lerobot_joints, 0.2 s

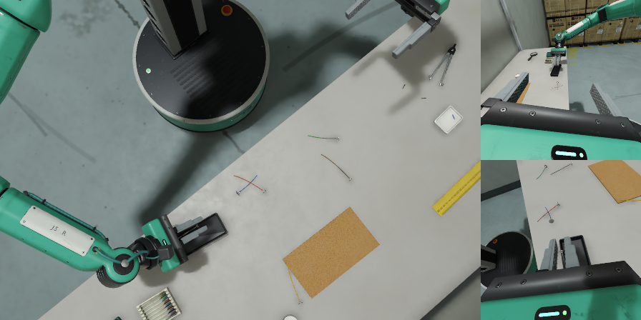R joints 55 72 -76 90 -43 55 -88, 563 -369 84, 16 79 -59, 98 -20 -1, 13. L joints 26 26 -4 119 -78 82 -52, 497 128 325, 4 -98 -20, -96 1 -27, 110. Torso joints 673. Camera 591 -264 1005, -9 7 -99, 63 78 0
{"right_j1.pos": 54.9, "right_j2.pos": 71.8, "right_j3.pos": -75.7, "right_j4.pos": 89.9, "right_j5.pos": -42.7, "right_j6.pos": 54.9, "right_j7.pos": -88.1, "right_grip.pos": 12, "left_j1.pos": 26.3, "left_j2.pos": 25.9, "left_j3.pos": -3.7, "left_j4.pos": 119.4, "left_j5.pos": -78.0, "left_j6.pos": 82.5, "left_j7.pos": -52.0, "left_grip.pos": 100, "t1.pos": 673.3}

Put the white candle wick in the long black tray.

{"right_j1.pos": 55.5, "right_j2.pos": 68.8, "right_j3.pos": -76.6, "right_j4.pos": 87.8, "right_j5.pos": -43.5, "right_j6.pos": 54.1, "right_j7.pos": -87.6, "right_grip.pos": 10, "left_j1.pos": 26.2, "left_j2.pos": 25.9, "left_j3.pos": -3.7, "left_j4.pos": 119.2, "left_j5.pos": -78.0, "left_j6.pos": 82.5, "left_j7.pos": -52.1, "left_grip.pos": 100, "t1.pos": 673.7}
